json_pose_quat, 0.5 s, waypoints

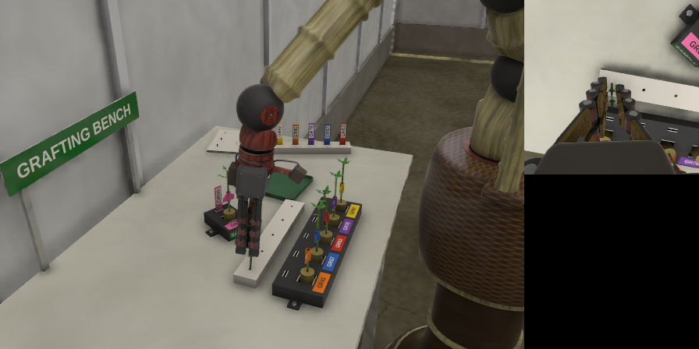R 321 617 85, 4 9 -99, 49 -87 -6, 13. Base. Camera -208 1210 669, 56 -68 -48, -77 -63 -1
{"arm": {"position": [0.321, 0.617, 0.085], "rotation": [0.040, -0.966, -0.252, -0.033], "gripper": 0.013}, "base": [0.000, 0.000, 0.000]}

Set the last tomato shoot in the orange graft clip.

{"arm": {"position": [0.320, 0.616, 0.085], "rotation": [0.040, -0.966, -0.252, -0.037], "gripper": 0.000}}
